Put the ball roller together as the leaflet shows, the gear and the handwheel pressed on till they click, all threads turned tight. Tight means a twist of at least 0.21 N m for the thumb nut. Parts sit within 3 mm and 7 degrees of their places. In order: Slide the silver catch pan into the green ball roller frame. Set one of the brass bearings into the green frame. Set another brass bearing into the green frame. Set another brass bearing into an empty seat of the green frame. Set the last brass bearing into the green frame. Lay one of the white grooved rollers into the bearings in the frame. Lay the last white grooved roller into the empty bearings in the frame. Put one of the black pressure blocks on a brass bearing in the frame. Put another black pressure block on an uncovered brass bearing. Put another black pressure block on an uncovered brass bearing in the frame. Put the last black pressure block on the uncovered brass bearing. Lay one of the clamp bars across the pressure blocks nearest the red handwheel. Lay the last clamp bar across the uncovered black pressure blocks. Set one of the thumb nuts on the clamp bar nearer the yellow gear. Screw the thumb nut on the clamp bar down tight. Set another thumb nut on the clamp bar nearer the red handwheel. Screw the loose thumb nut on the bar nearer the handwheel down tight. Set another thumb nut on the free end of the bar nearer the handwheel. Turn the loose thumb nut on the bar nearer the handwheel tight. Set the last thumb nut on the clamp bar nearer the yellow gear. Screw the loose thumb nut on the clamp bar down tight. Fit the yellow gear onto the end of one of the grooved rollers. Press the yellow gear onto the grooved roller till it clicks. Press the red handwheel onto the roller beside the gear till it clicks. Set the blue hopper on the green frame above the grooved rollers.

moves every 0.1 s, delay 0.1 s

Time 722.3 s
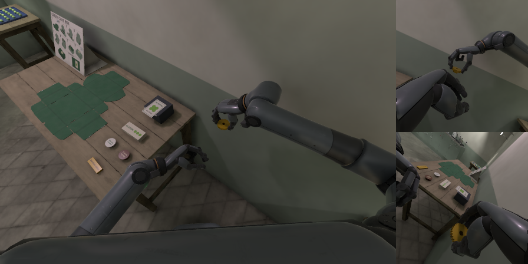C555 R525633350499600499421500561041t517517623i526574625m506574624r486543556e613585276 L506638310590541483475515404011t517467623i525440624m506440625r487460567e416614217 E497556

Rt500516498i500492498m500493499e500496500 Le500496500
hold
R500499500
hold
hold
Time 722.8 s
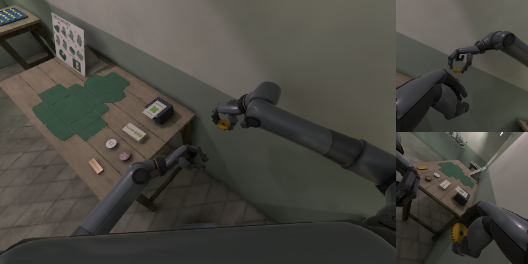C555 R525633350499600499421500561041t516517624i526574624m506575625r486543556e613585276 L506638310590541483475515404011t517467623i525440624m506440625r487460567e416614217 E497556

B500500502
Rt503516498 B498500510
B494500522
R499499499 B491500536
B488499550
R498498499 L498499498 B486499560
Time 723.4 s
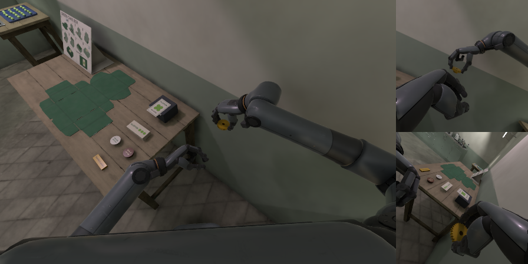C555 R525633349499600499421500561041t517517624i526574624m506575625r486543556e612585276 L506638310590541483475515404011t517467623i525440624m506440625r487460567e415614216 E497556

R498499500501499499500 B484499568
B482498576
R500500500500500500500 L500499500 B480498582
R500499499 B479498586
B478498587
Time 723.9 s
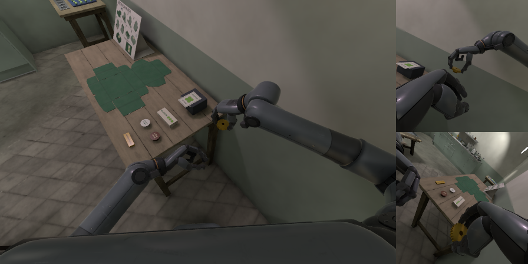C555 R524633350499600500420500560041t517517624i526574624m506575625r486543556e612585276 L505638310590541483475515404011t517467623i525440624m506440625r487460567e415614216 E497556

B478497588
B479497587
B480497581
B481498573
B482498565
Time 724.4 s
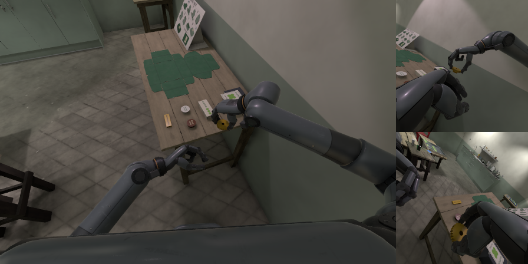C555 R525632350500600500420500560041t517517624i526574624m506575625r486543556e613585277 L506638310590541483475515404011t517467623i525440624m506440625r487460567e416614216 E497556

B485498557
B487498547
B490498535
R501500501 L501500501 B493499523
R502500500 B497499511
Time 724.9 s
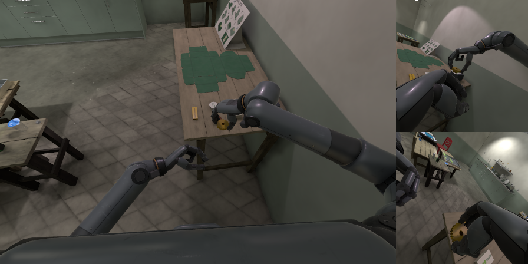C555 R525632350500600500420500560041t517517624i526574624m506575625r486543556e613585277 L506638310590541483475515404011t517467623i525440624m506440625r487460567e416614217 E497556

L502500501 B500499504
R502500501 B502499505
B503499512
B505499520
R498500500 B507499528
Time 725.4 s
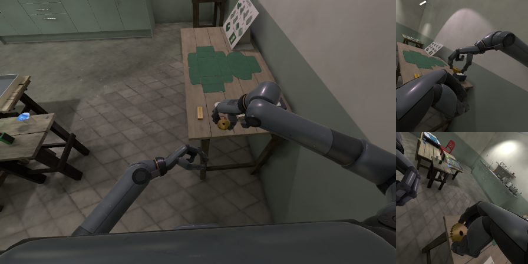C555 R525632350499600500420500560041t517517624i526574624m506575625r486543556e612584278 L506638310590541483475515404011t517467623i525440624m506440625r487460567e415614216 E497556

B509499534
B511499540
R499500501 B512499545
L499500500 B513499552
B515500558
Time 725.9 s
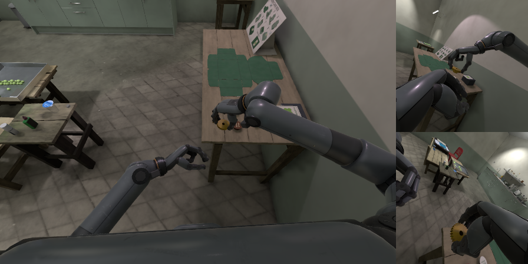C555 R525632350499600500420500560041t517517624i526574624m506575625r486543556e612585276 L506638310590541483475515404011t517467623i525440624m506440625r487460567e415614216 E497556

B516500563
B517500568
R499500500 B518500573
B520500578
L499500500 B521501581
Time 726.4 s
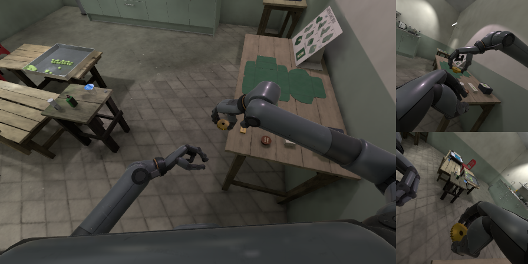C555 R524632350499600500420500560041t517517624i526574624m506575625r486543556e610585281 L505638310590541483475515404011t517467623i525440624m506440625r487460567e415614215 E497556

B521501585
B522501588
B522501589
B523502590
B523502592
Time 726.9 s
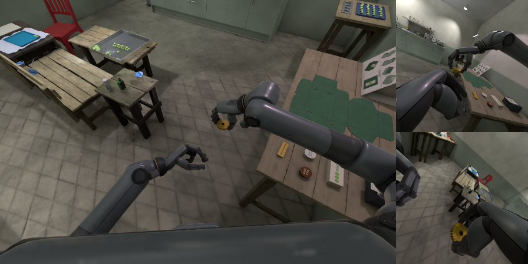C555 R524632350499600500420500560041t517517624i526574624m506575625r486543556e612585277 L505638310590541483475515404011t517467623i525440624m506440625r487460567e415614216 E497556

B523502591
B523502590
B523502589
B522502587
B522502584
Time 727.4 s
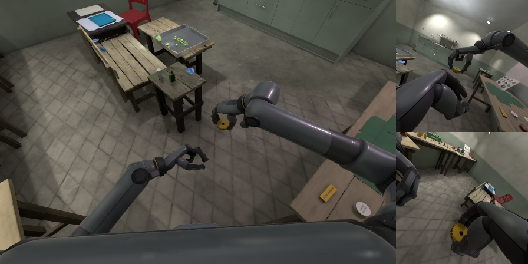C555 R524632350499600500420500560041t517517624i526574624m506575625r486543556e610585281 L505638310590541483475515404011t517467623i525440624m506440625r487460567e415614215 E497556

B521502581
B520502578
B519502574
B519502569
Rt500516497i500492499m500492498 B518502564
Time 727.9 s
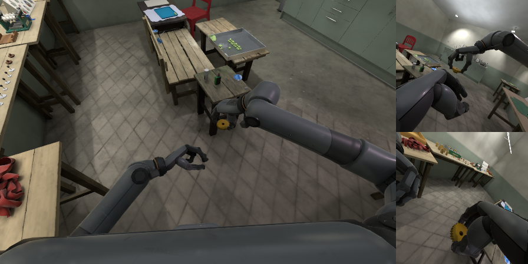C555 R525632350500600500420500560041t517517624i526574624m506575625r486543556e611585280 L505638310590541483475515404011t517467623i525440624m506440625r487460567e415614215 E497556

B516502558
B514501552
B512501547
R501499499 L501500499 B511501541
B510501536
